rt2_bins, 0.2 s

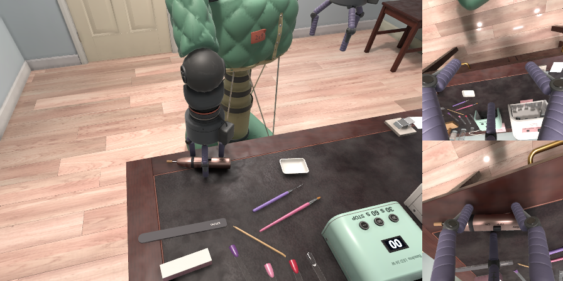R 533 -455 16, 0 0 -100, 3 100 0, 68. L 492 -57 207, 0 0 -100, 0 100 0, 102. Camera 916 -652 514, -62 34 -71, 49 87 -1

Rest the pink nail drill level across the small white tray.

0 128 128 128 128 128 128 186 128 128 128 128 128 128 0
